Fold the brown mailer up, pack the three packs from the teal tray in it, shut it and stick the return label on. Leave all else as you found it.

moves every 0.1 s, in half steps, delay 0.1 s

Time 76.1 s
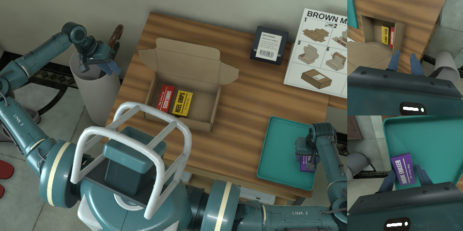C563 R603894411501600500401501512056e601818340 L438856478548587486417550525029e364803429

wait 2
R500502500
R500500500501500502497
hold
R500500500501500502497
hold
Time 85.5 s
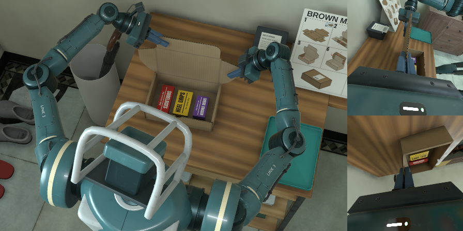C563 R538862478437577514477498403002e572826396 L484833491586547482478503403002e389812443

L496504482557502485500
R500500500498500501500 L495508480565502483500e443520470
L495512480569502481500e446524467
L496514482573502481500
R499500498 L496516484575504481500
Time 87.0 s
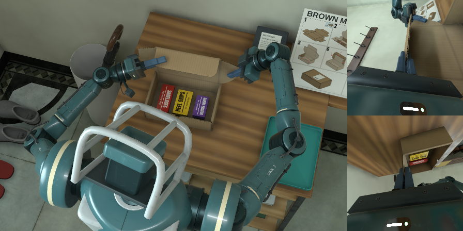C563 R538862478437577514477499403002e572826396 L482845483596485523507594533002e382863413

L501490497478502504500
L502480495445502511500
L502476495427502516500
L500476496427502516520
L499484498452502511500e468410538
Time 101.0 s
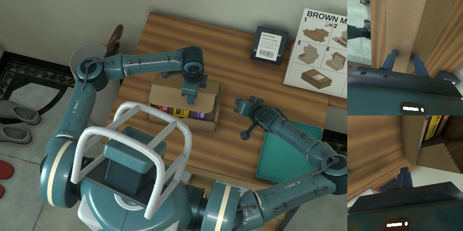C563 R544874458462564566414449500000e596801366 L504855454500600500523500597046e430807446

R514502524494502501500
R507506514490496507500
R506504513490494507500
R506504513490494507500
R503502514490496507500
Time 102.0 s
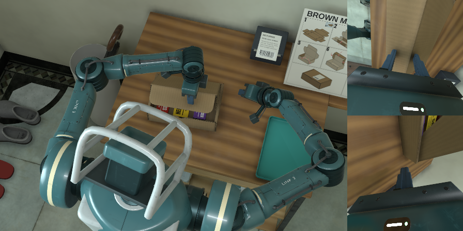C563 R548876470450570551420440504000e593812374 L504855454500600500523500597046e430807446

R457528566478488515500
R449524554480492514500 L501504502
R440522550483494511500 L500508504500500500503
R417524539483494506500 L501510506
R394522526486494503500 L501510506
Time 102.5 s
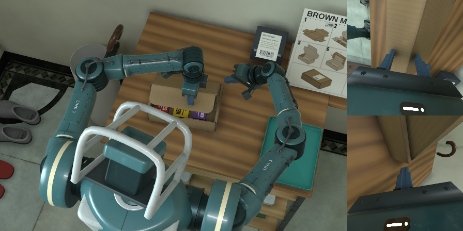C563 R535883486435570530429430510000e570824398 L504856455500600500523500597053e430808446

R426514512
R474504506498500501500 L501506502
L500504500
hold
hold
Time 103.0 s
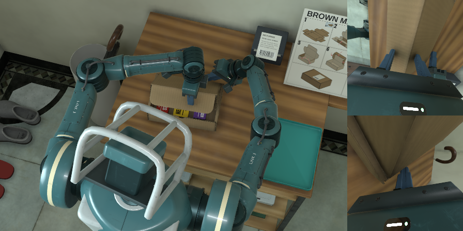C563 R520886490433570523430429512000e557827405 L505857455500600500523500597053e431808446

hold
R503500501
hold
hold
hold
R498500492 L501508506500500500503
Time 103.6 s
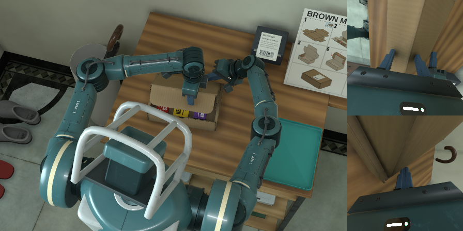C563 R520886490433570523430429512000e557827405 L505857455500600500523500597053e431808446

R496500484 L503516510
R499500485 L503522510504500500500
R499500489 L502520508512500496494
L502520508518500496500
L502520508521500494490
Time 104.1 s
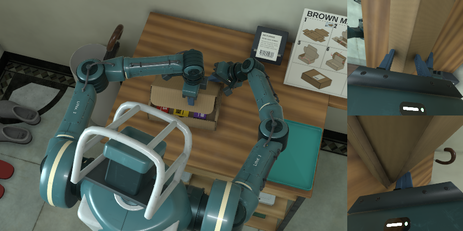C563 R520886487433570524430429512000e562826403 L505860457501600506522494597051e430810446

R499502498 L501522506526500494495
L501524502526500494497
L501524497528500493500
L500524496528500493500
L498526496524500495500
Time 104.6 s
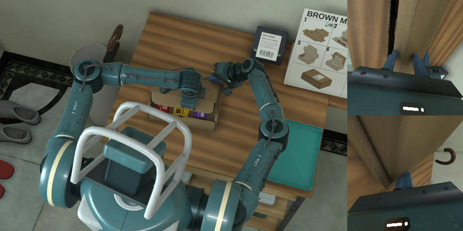C563 R520886487433570523430429512000e562826403 L505866457506595529522470593043e427811447

L498526496520500495505
L498528496515500495500e502506499
L499528494510500497513
L497524490502500499500
L497520486494500501511
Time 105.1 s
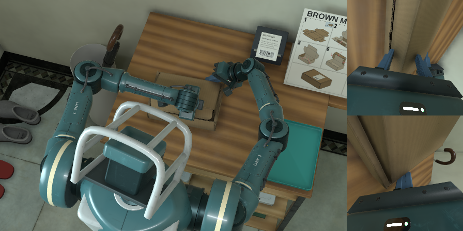C563 R520886487433570523430429512000e562826403 L504872455509590542520457588059e426813447

L497522481487500504500
L497522481482502504500
L498524483481502503500
L498522487481500503500
L498522492480500505500
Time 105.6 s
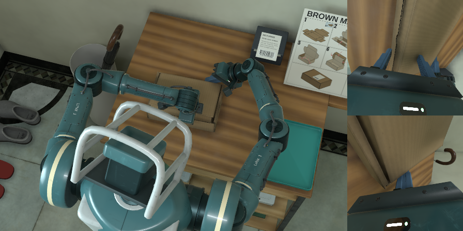C563 R519886487433570523430429512000e562826403 L503878451507595530521469593069e426816446

L499522494480500505500
L500520496484500504500
L501518497490500503500
L501512497495500503500
L499508498
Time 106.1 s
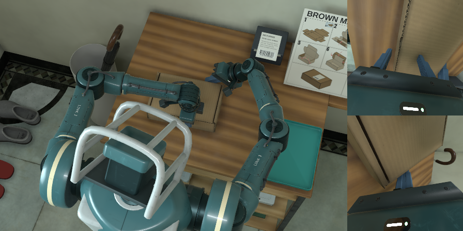C563 R519886487433570523430429512000e562826403 L503882450504598518522481596069e427820446

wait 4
R498500501
hold
hold
hold
R545474509509498491510e520472495 L497480504496500497497
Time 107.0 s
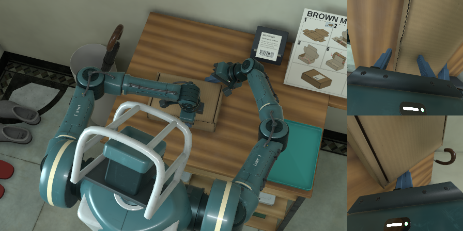C563 R519886487433570523430429512000e562826403 L503882450504598518522481596069e427820446

R588450516519496479514 L493456508494502492489
R601444510529490468500 L489454514494502487500
R589458500534484456507 L485474519494502483491
R576474500535482449500 L485484523493502481500
R562490503531478446500e528450480 L484488521493502481491
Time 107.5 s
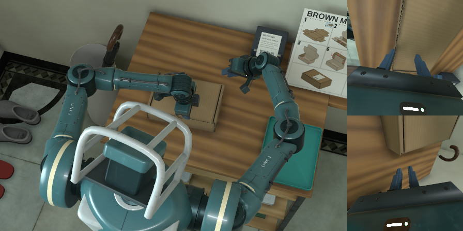C563 R539876488448579534415447494017e573815398 L501875453513598514522483596049e419818447

R552498506529476446500 L484492521493502481500
R548500507528478444504 L482492522493500481492
R545502509528478444500 L484490521494500483500e451502495
R542502508528476444500 L484490521494502483491
R540502509528478444500e502474495 L484492521493502481500
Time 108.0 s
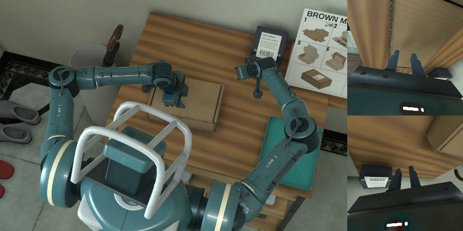C563 R553875490484585551406501467021e578803394 L496872459530595508520486597032e405820446

R538500508527478442503e501484497 L484492521493502481491
R535498507525478443500 L482490522495502480500
R530498507526478445500e510518493 L483490524495502480493
R528500506527478442500e521546483 L482492527493502481500
R528498506529478441503e521552483 L480492532494500483494
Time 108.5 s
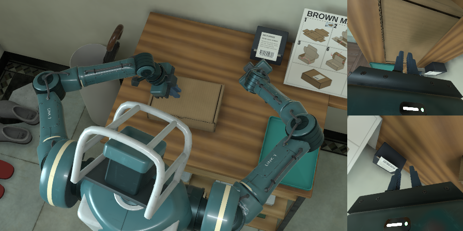C563 R563875492513570570430557456024e579801392 L491869465547588501520488597006e394823443

R524496508529478441500 L475496544495500485500
R521498512527480442500 L469500555496502487500
R522504527523482448500 L470506562
R524508539521484456500 L474510560499500498500
R515508526512490474500 L485508537
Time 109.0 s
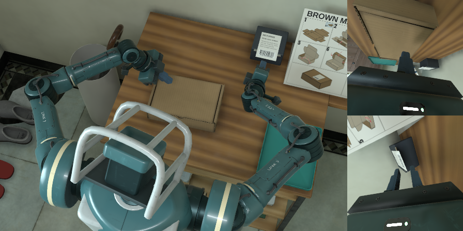C563 R570875495528539588479592466027e581813391 L484869478558582497519490598000e388826441

R504504509505496491500
L500498500
R500498500
R502500504
R507506519
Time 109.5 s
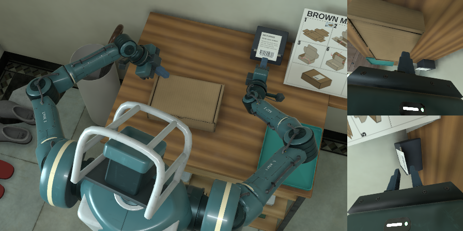C563 R572876498528531591491595471027e579817392 L482870482558582497519490598000e389826441

R510512538500500500497
R511516546
R512516543
R508510525
hold
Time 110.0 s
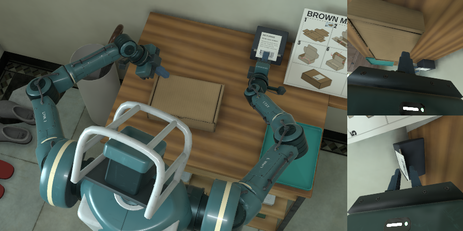C563 R575879508528531591492595471024e573822397 L482870482558582497519490598000e389826441

R500500500
R502500499500500500476
R500500500
hold
hold
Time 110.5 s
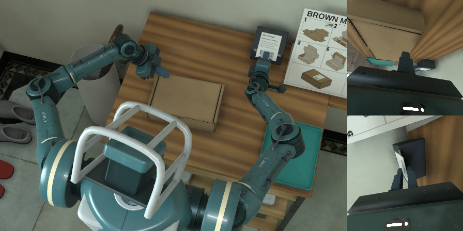C563 R575880509528531591491595471008e572823397 L482870482558582497519490598000e389826441

hold
hold
hold
hold
R498492492e508476498
R496468482
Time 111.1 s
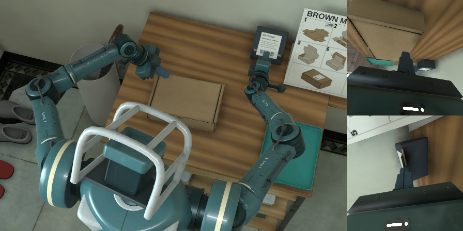C563 R575878509528529592491596473000e572823397 L482870482558582497519490598000e389826441

R492450470
R493450468
R490458467
R489460459
R476464429e539462461
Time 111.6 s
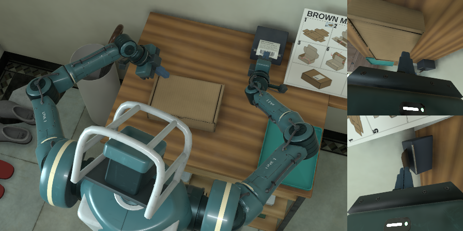C563 R573867502528531591491595471000e580812392 L482870482558582497519490598000e389826441

R461470403e540464451 Le501498502
R434480408e524478468
R407490425498498501500e503490496
R389496443e486498521
R381500454500498500500e466508544
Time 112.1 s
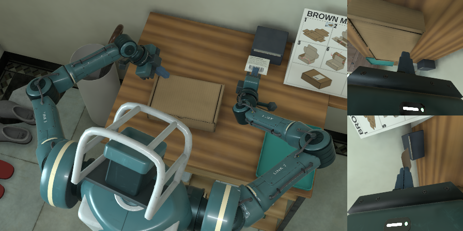C563 R558860480527531591491595470000e587805384 L482869482558582497519490598000e389826441

R379504458498496501500e456514551 Le498498501
R379500458498496501500e451516553
R379502458498496501500e441518556
R379500459e429518560
R380502457498498501500e419522558
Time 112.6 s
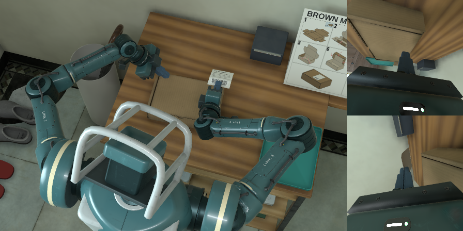C563 R525860467524533591492594468000e574808397 L482870482558582497519490598000e389825441

R388500459498496501500
R430500476
R477502494
hold
hold
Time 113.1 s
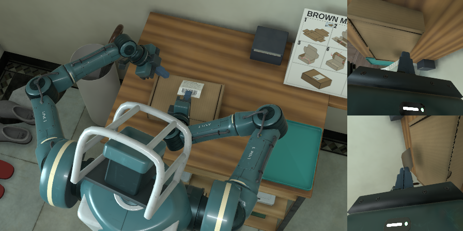C563 R503861460522534591492594467000e559813407 L482870482558582497519490598000e389825441

hold
hold
R505506497 L513500498
R511516495 L522500496500502500500
R510526497 L522502496
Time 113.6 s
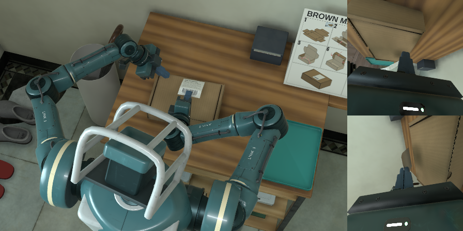C563 R503861460522534592492594467000e559813407 L483870482558582497519490598000e390825442

R503530501 L516502496
R498530496 L524504495
R497528490 L539508489
R498528487 L554510487
R496528488e492514502 L562512485
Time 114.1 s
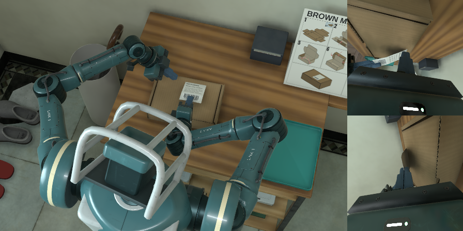C563 R504869458522534591492594467000e559818407 L490871481558582496520490597000e395826443

R497522490 L564514484
R497516495 L559516484
R498512496 L544518489
R499508498 L528520493
R499504498 L513522496
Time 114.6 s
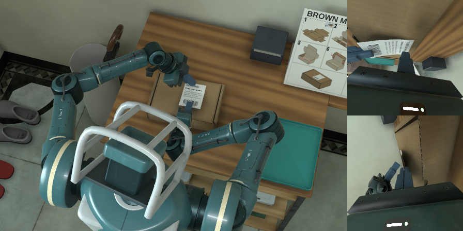C563 R504874456522534592492594467000e557821407 L506875477558582496520490597000e408828444

L508520498
L503518501
R500500500500500500512 L500516500
hold
hold
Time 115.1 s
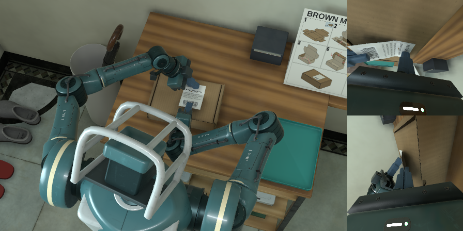C563 R504875456522534592492594467004e557822407 L508879476558581497520490597000e410831444

hold
hold
hold
hold
hold
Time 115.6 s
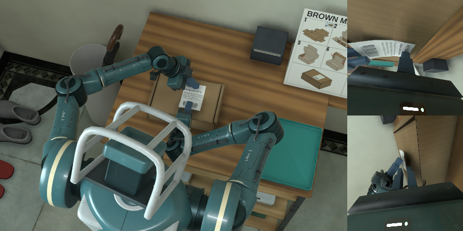C563 R503875456522534592492594467012e557822407 L508879476558581497520490597000e410831444

R498498487
R496494473
R491492460
R489496452e488508504
R496504446496500502500
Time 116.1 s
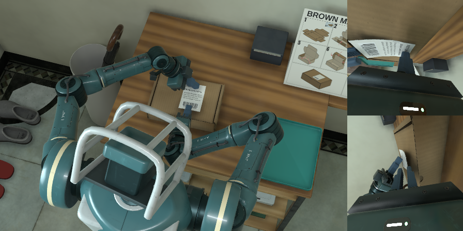C563 R502874450522534591492594467012e557823407 L508879476558581497520490597000e410831444

R505516446492500502500
R512532461492502502500
R516546479492502502500
R519544497492500502500
R514534511
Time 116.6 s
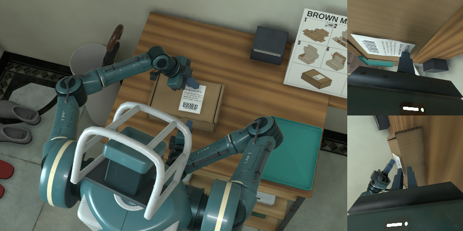C563 R504880439522539589491592462012e558828405 L508879476558581497520490597000e410831444

R510520520e504494500
R506508521498500501500
R503502514
R503500505
R501500502
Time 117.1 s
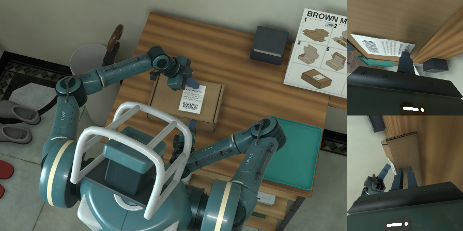C563 R506885442521542588490591460012e559827404 L508879476558581497520490597000e410831444

hold
L499512498
L497512495
L496514488
L494512479
L490512467
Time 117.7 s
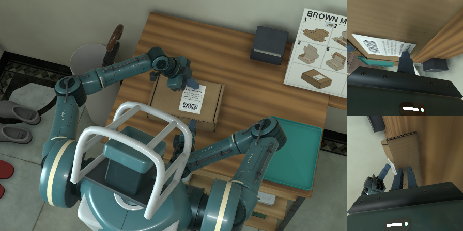C563 R506885442521542588490591459012e559827404 L508879476559581498520489597000e409831444

L489510461
L489510456
L491510455
L490512453
L489512454
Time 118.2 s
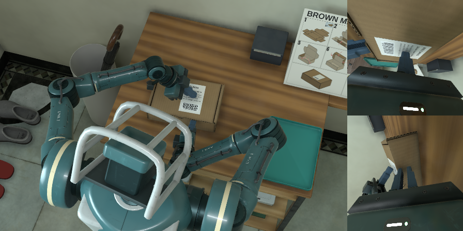C563 R506885442521542588490591459012e559827404 L506879466558581498520489597000e404831443

L489512454
L489510456
L490510458
L491510460
L491510464
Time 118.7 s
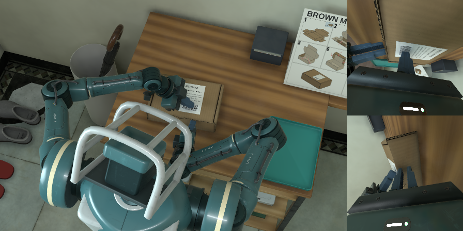C563 R506885442521542588490591459012e559827404 L503879457558581498520488597000e399832442

L494510474
L496510484
hold
hold
hold
R503472496487500502509 L489472496496502502510
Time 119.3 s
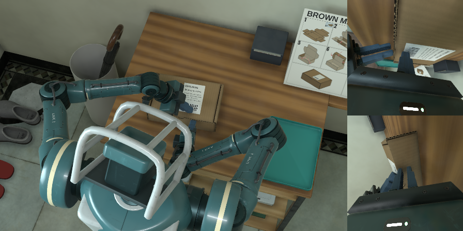C563 R506885442521542588490591459012e559827404 L503880453558581498520489597000e397833441

R509442491476500505523 L476438501496502502515
R518434496466500508500 L453428514500500500500
R529440508462500508520 L432448520500500500518
R546444515462500508500e565418459 L423456525
R559446515466500508506 L422458523500500500514
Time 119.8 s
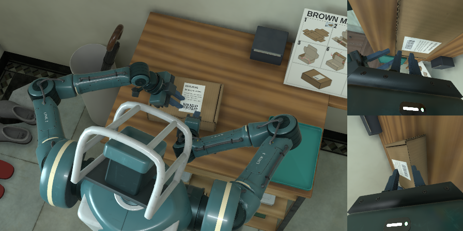C563 R510871442519562576486578440039e570814400 L493867455558581496520490597024e388827440

R565448515470500508500 L422458523
R568450515472500507505 L420458524500500500515e442470473
R569450517471502505500 L420460524e446470471
R565454515471502505500 L427462523
R539472507482500504500 L456478515
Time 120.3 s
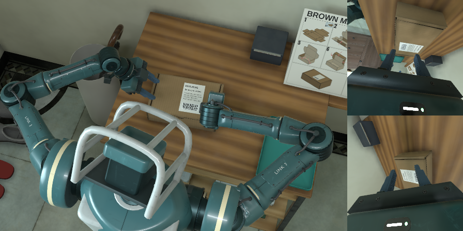C563 R527857446513582555481557420050e586797384 L471855461558581497520490597051e371820433

L487494504
hold
hold
hold
R500500500
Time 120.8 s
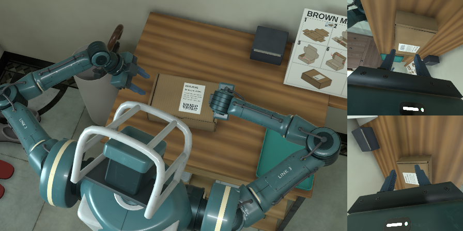C563 R532853447512586549480550416050e588795381 L465852463558581496520490597051e367818431

hold
hold
hold
hold
hold
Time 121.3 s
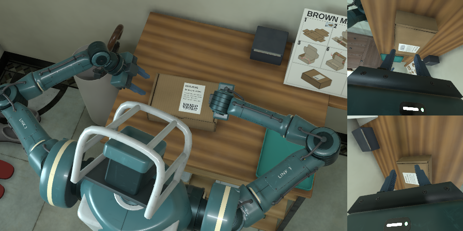C563 R532853447512586549480550416050e588795381 L465852463558581496520490597051e367818431

done
